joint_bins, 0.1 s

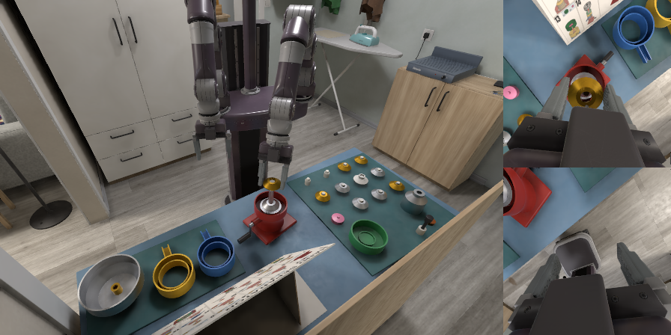R joints 12 -11 34 129 0 20 0, 310 -245 211, 14 -3 -99, -21 -98 0, 94. L joints -33 35 8 95 -1 17 0, 498 -100 203, 35 -23 -91, -55 -83 0, 57. Torso joints 701. Base. Camera 1025 -317 740, -74 21 -64, 29 96 -1

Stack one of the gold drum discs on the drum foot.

128 128 128 128 128 128 128 255 128 130 129 127 128 125 129 144 128 128 128 128
